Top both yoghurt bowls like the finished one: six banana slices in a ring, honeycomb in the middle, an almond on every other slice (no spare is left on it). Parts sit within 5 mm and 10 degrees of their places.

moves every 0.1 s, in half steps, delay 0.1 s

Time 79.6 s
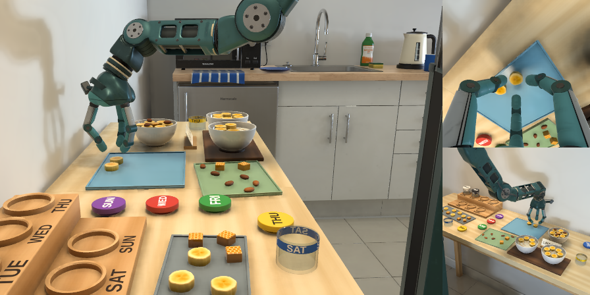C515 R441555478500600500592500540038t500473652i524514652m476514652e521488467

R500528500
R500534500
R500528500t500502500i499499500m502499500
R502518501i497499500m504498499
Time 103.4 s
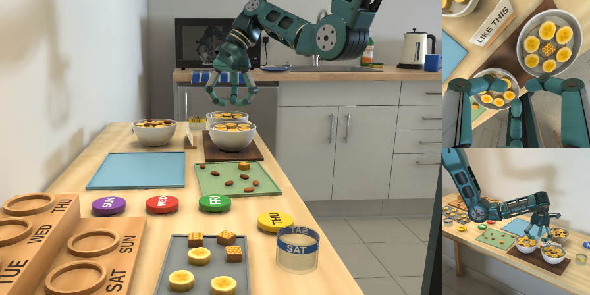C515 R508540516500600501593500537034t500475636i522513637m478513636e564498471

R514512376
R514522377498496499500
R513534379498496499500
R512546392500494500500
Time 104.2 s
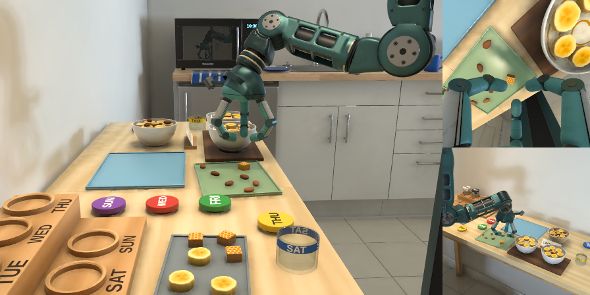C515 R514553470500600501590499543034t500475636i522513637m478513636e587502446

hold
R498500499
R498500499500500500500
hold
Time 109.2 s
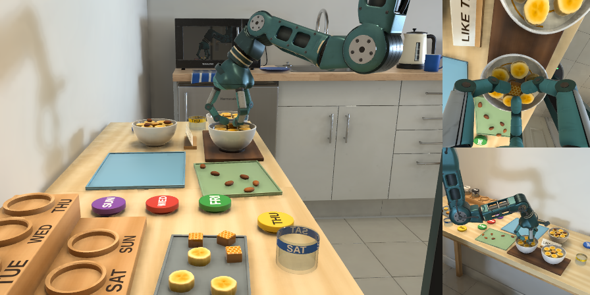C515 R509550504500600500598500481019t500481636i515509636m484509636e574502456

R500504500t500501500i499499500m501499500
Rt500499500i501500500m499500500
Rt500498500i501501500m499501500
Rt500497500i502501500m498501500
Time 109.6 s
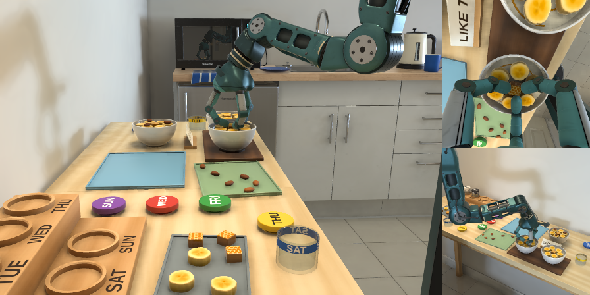C515 R509551504500600500598500481020t500481636i515509636m484509636e574502456

Ri503502500m497501500
hold
hold
R500498500
R500482500
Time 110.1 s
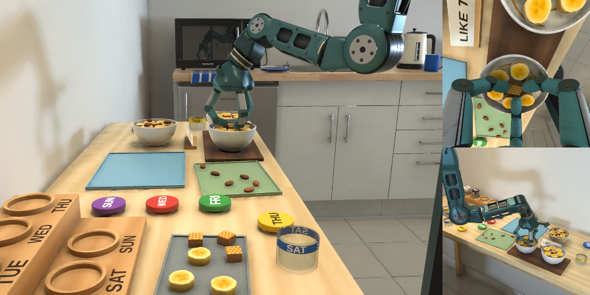C515 R509551504500600500598500481026t500478636i518511636m481511636e574502456

R500468494500498500500t500501500i499500500m501500500
R501466463500486500500
R505476425501474498500
R510492391501462498500
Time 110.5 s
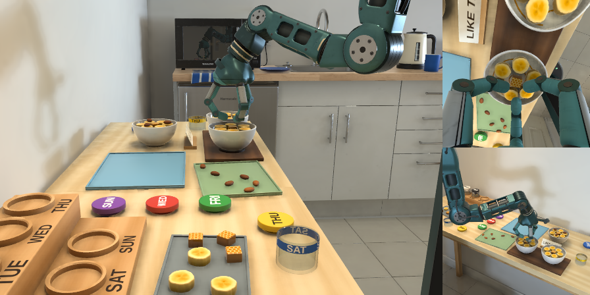C515 R509546501500600500599500485025t500479636i518511636m482511636e574502455

R511506373500454500500
R511518364498452499500
R511526364498452499500
R511532366498452501500
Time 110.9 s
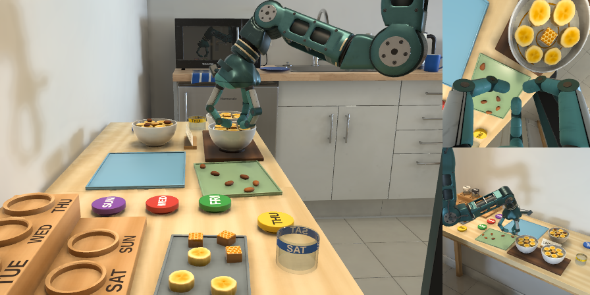C515 R511546476501600501599499515025t500479636i518510636m482510636e584502447

R512536369498452501500
R510538374498454499500
R510538385498456499500
R507536405498464501500
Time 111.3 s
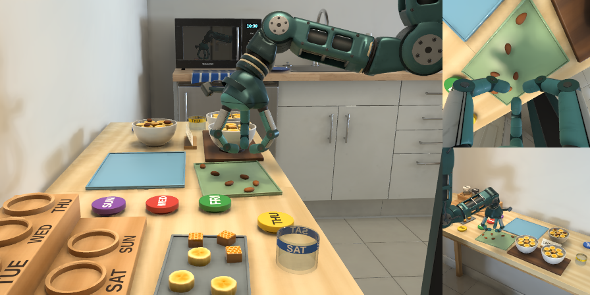C515 R513553449500600501588499547025t500479636i518510636m482510636e593501447

R506532429498474501500
R502520461496486499500
R500508485
hold
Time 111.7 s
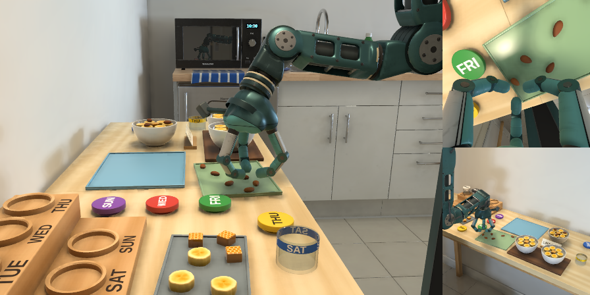C515 R514559434500600501577499564025t500479636i518510636m482510636e594501450

hold
R500516500500496500500
R501530498500492500500
R501532498
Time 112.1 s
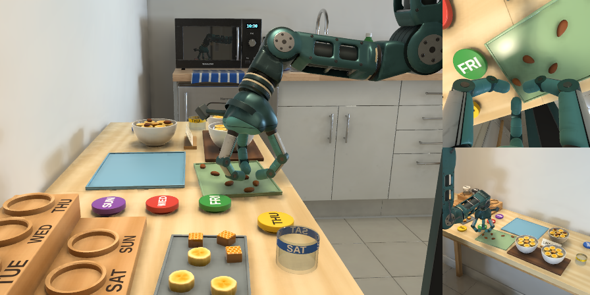C515 R514560433501600500576500565025t500479636i518510636m482510636e593501450

R500526500499496502500t500502500i498499500m502499500
R499516502t500501499i498499499m502499499
R500508500500500500500t500502499i496498498m504498498
R500504500t500504500i496498500m503498500
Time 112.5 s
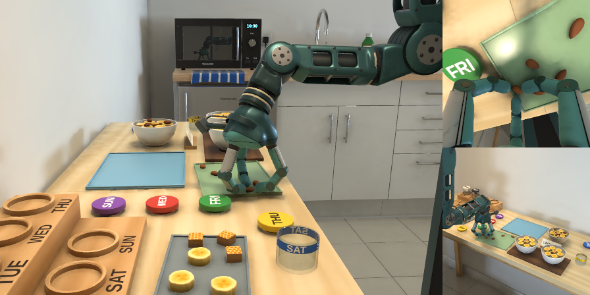C515 R514566433500600500574500568022t500481636i517510636m483510636e593501450

R500504500m503498501
R500504500t500503501i497498501m503498501
R500502500t500503501i496498501m503498501
R500492500t500503501i496498500m503498501
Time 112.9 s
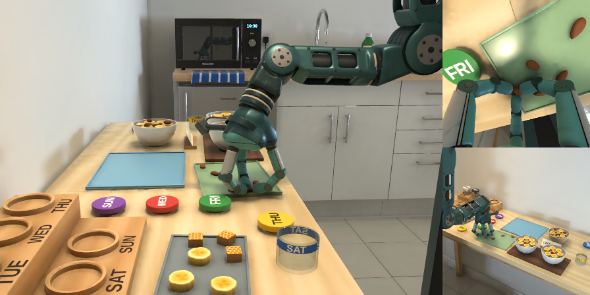C515 R514566433500600500574500567014t500485636i513508636m487508636e593501450

R501478502500502500500t500504501i496497500m504498501
R500456516500512500500t500500499i498499498m502499498
R500438537502526501500t500502497i495497496m504498496
R502432565502536501500m504498495
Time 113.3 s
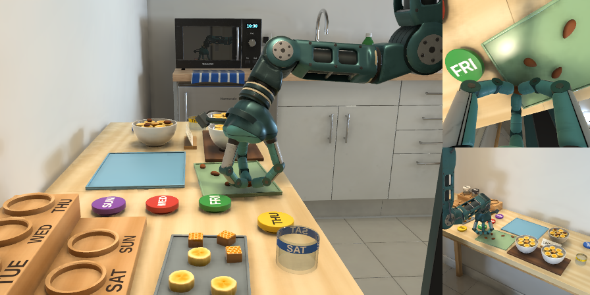C515 R514562434500600500576500565009t500487637i511506638m488507638e594501450

R502436585501542502500
R501444599499546502500i496498497
R500454608500546500500
R501462614502546501500
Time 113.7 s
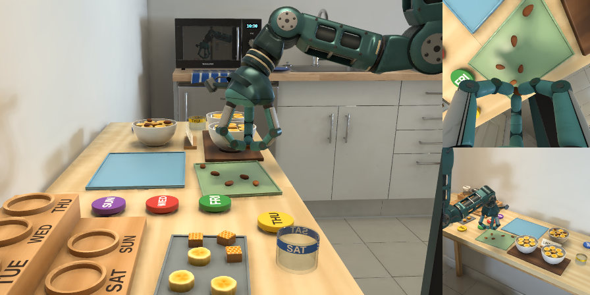C515 R514549450498600500591502541010t500486636i511506637m488507636e596501446

R500470616502546501500
R500478618502546501500
R500484618502544501500
R501492614502542501500
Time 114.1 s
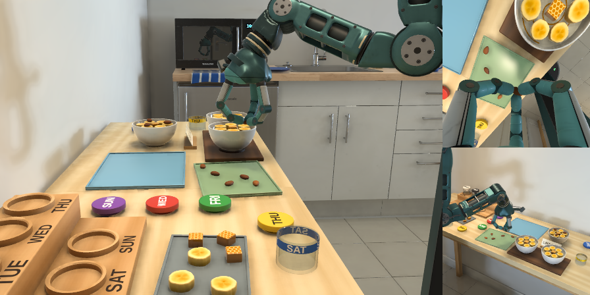C515 R515542474498600500600502508010t500486636i511506637m488507636e589502444

R499500605502540501500
R500510585502534501500
R500514562502526501500
R501510533502514501500
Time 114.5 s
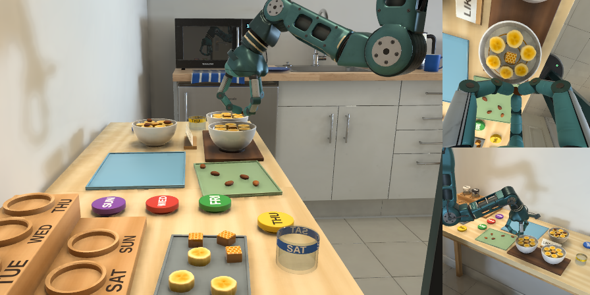C515 R515542495497600501598503480010t500486636i511506637m488507636e581502449

R499504512
hold
hold
R500516500500508500500
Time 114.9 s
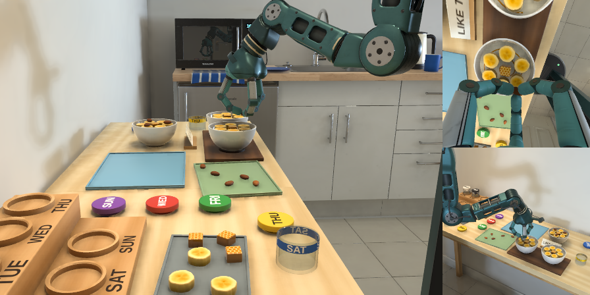C515 R515543500497600501597503474010t500486636i511506637m488507636e580502450

R500532500500516500500
R501536498
R501526498500504500500
R500516500
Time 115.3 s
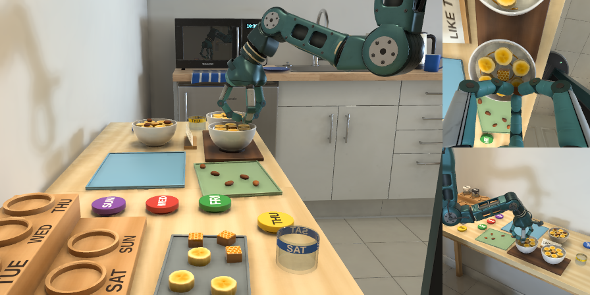C515 R515548500497600502594503467010t500486636i511506637m488507636e581502449

R500510500t500501499i497498498m503498498
Ri499499499m501499499
Rt500499500i501500500m499500500
Ri501501500m499501500
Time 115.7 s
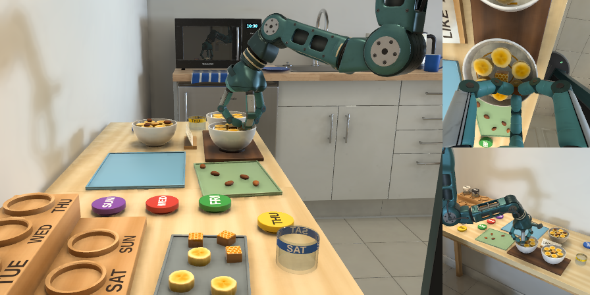C515 R515550500497600501594503467010t500486636i511506637m488507636e581502449

Rt500498500i502501500m498501500
Rt500498500i502501500m498501500
Rt500498500i503502500m498501500
hold
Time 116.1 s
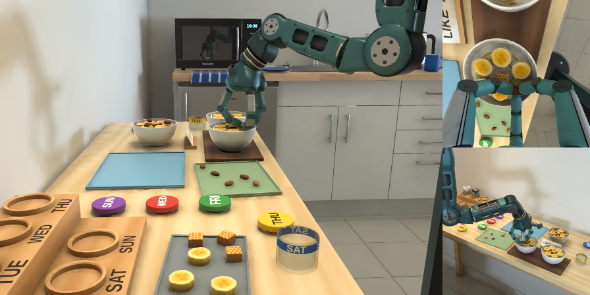C515 R515550500497600502594503467014t500484636i513508637m486508636e582502449

R500498500t500499501
R500484500
R499468496500498500500t500497500i502501500m498501500
R498466468500484500500t500496500i503502500m497502500
R498476435501468498500t500497500
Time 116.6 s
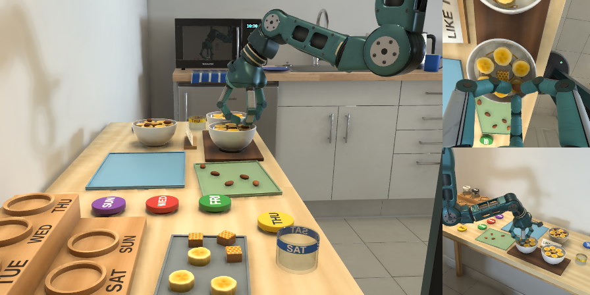C515 R515547499497600502595503468018t500482637i515509637m485509636e581502449

R498498404501454498500
R499516388499446498500
R498530382499442498500
R498538384499442498500
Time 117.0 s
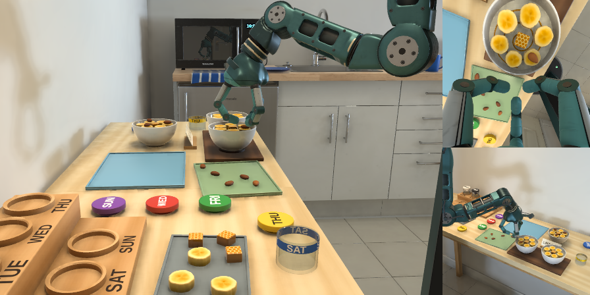C515 R514546482498600502600502497024t500479636i518510637m482510636e587502445

R498544390499446498500
R497548400499450498500
R498544421496458499500
R498538444496468499500
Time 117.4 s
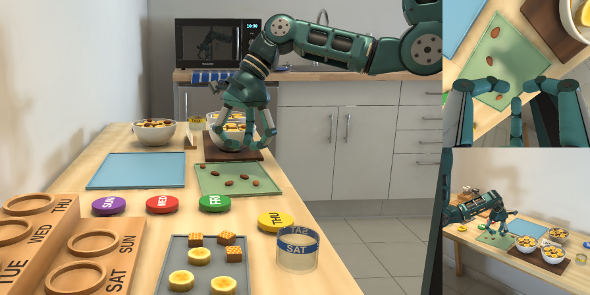C515 R514554459500600501594500535024t500479636i518510637m482510636e594501445

R498524468498482499500
hold
hold
hold
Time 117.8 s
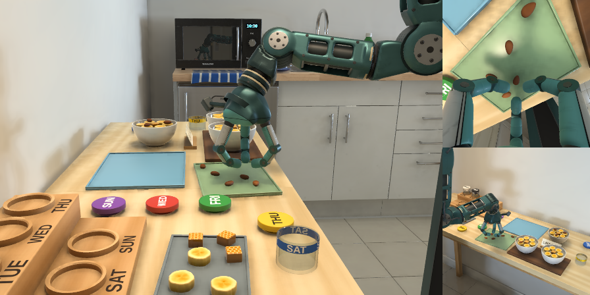C515 R514559451500600501587499549024t500479636i518510637m482510636e594501446

R499514502
R499530502
R500534500
R500526500t500503500i497499500m502499500
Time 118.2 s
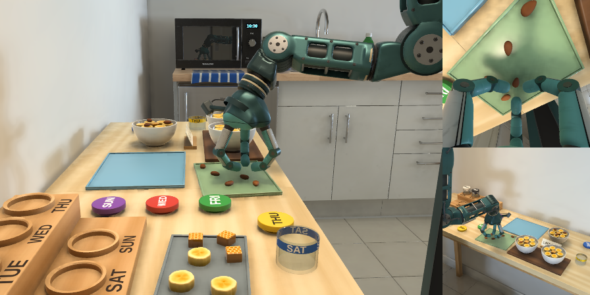C515 R514562451500600500587500549024t500479636i518510637m482510636e593501446

R500516500t500503499i497498499m502499499
Rt500503500i498499500m502499500
R500504500t500504500i496497500m504498500
R500504500
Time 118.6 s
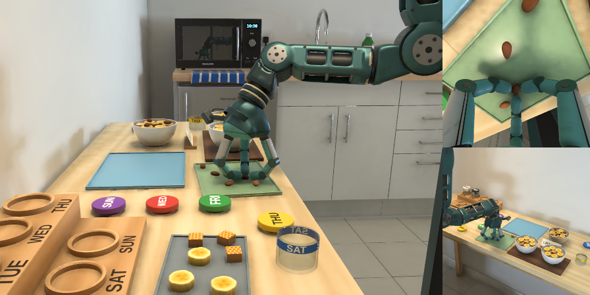C515 R514566451500600500587500549019t500482636i516509636m484509636e593501446

R500504500t500504500i496497500m504498500
R500500500t500504500i495497500m504498500
R500488500t500504500m504498500
R501474502t500500499i499499498m501499499
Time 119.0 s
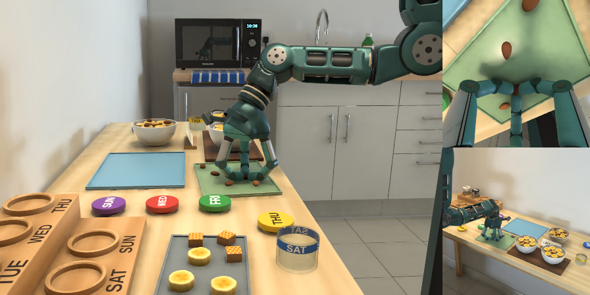C515 R514567451500600500587500549011t500487637i512507637m488507636e593501446

R499454518498512499500t500501498i496498496m503498497
R496436540498524499500t500502497
R492426570499534498500t500504498i495497497m504498497
R490428593499540496500
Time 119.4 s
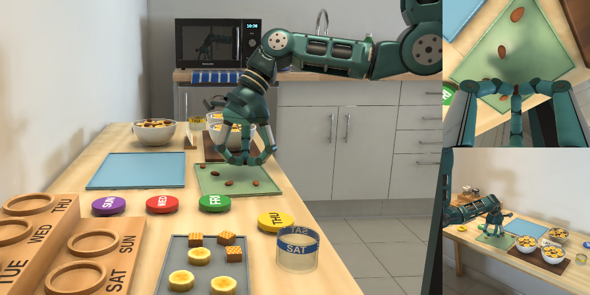C515 R513558455500600499591500542009t500487636i511506636m489507636e593501446

R487440610499544496500t500503499
R487452619501544496500
R486466624501544496500
R485474626501544496500
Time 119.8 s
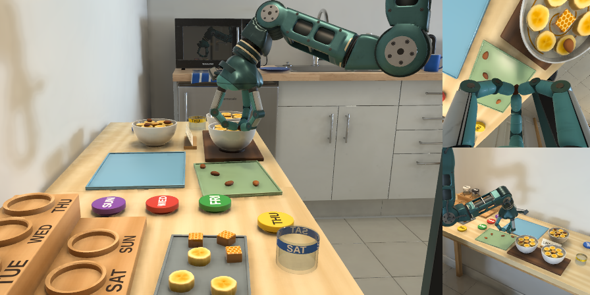C515 R511545477502600498599499513009t500487636i511506636m489507636e583502448

R486486623501542496500
R489494613501538496500
R491506591501532498500
R492512568502524499500
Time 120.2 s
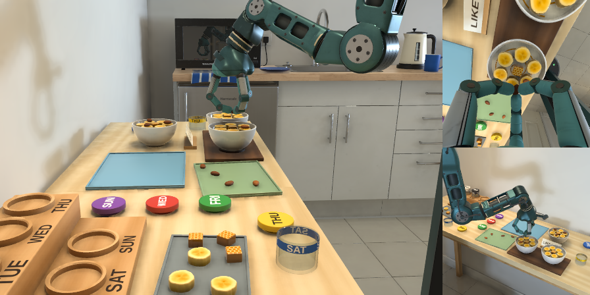C515 R509542502503600496598496483009t500487636i511506636m489507636e571501458

R497510536502514499500
R499504512
hold
R501500498
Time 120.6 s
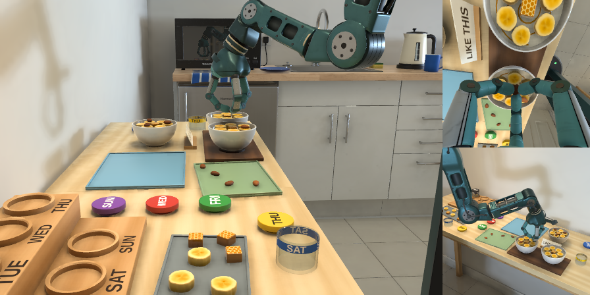C515 R508543511504600496596495471009t500487636i511506636m489507636e568500463

hold
hold
R501516498501504504500
R501530498500510508500
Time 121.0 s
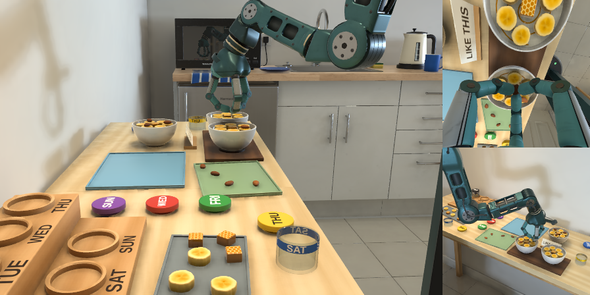C515 R508543511504600497596495471009t500487636i511506636m489507636e568500462

R501534498
R501526498
R500518500
R500510500t500502499i497498498m503498498
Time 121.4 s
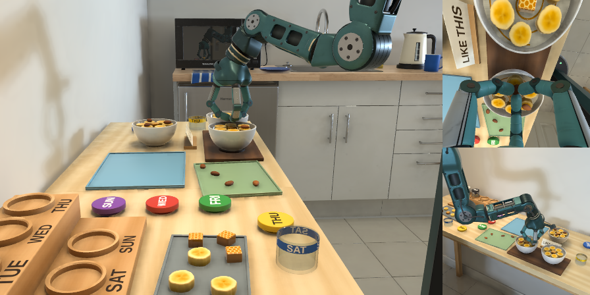C515 R508549511500600496594499467009t500487636i511506636m489507636e570501460

Rt500501499i499499499m501499499
Rt500499500i501500500m499500500
R500500500t500498500i501501500m499501500
Rt500498500i502501500m498501500
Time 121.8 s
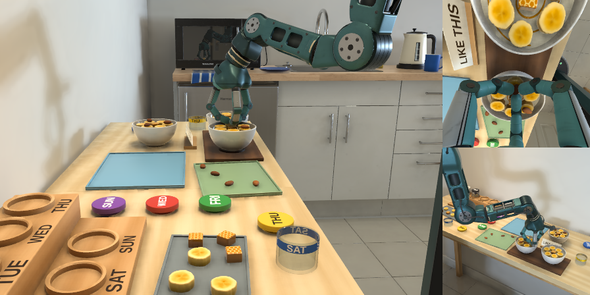C515 R508551511500600496595499467010t500487636i511507637m488507636e570501460

Rt500497500i502501500m497502500
Ri503502500m498501500
hold
R500496500
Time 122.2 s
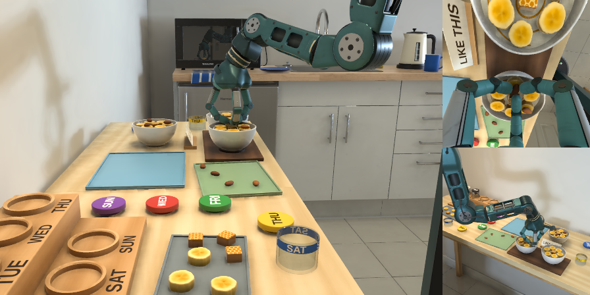C515 R508551511500600496595499467015t500483636i513508637m486508636e570501460

R500482500m499500500
R500468494500498500500t500498500i502501500m497501500
R505466464500482500500t500496500i503502500m496502500
R511474428502464501500
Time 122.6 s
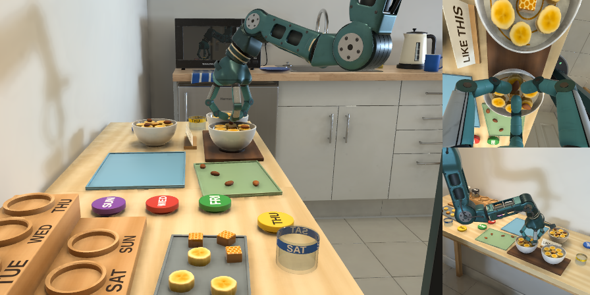C515 R508547510500600497595499468018t500483636i515509637m485509636e570501460

R517490395501446502500
R521504375501438502500
R521516365499434502500
R521524365500434500500
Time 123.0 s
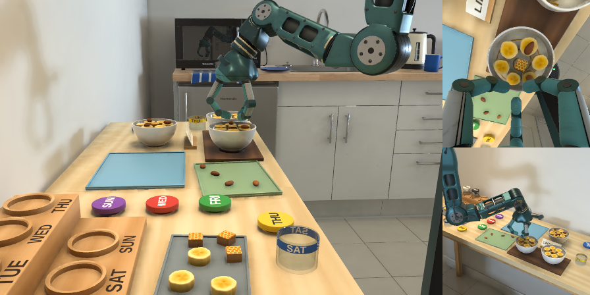C515 R511544491500600498600500501025t500479636i518510637m482510636e578502451

R520530369500434500500
R519534373499434502500
R518540378499436502500
R517544389500442500500
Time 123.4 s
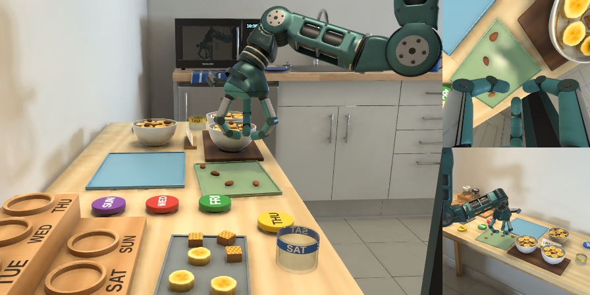C515 R515550464500600500588500547025t500479636i518510637m482510636e590502445

R513542410498452499500
R511538435498462499500
R505524464498480499500
hold
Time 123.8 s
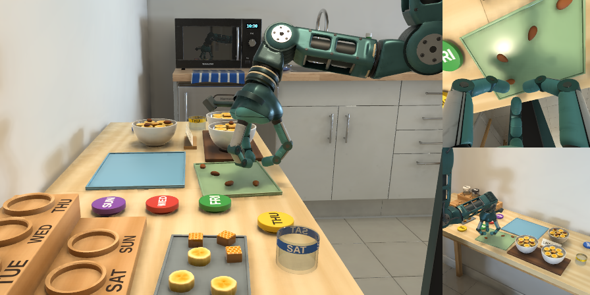C515 R518558445500600501566499575025t500479636i518510637m482510636e595501447

hold
R499500502499500502500
hold
hold
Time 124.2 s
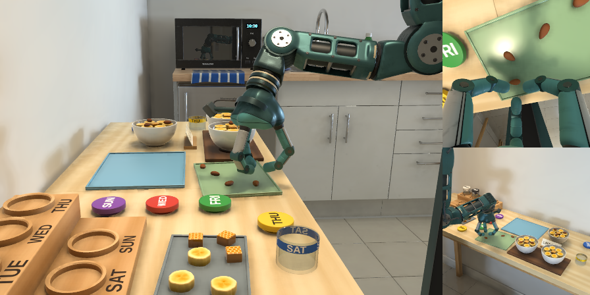C515 R518560443500600500564500577025t500479636i518510637m482510636e595501447

R498514499500498500500
R498528499500496500500
R498532499
R500526500500498500500t500503500i497499499m502499500
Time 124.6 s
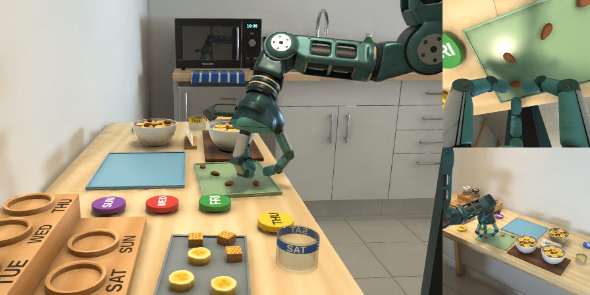C515 R518562443500600500562500578025t500479636i518510637m482510636e595501447

R500516500t500502499m502499499
R500508500t500503499i496498498m504498498
R500504500t500504500i496498500m503498500
R500504500i496498501m503498501
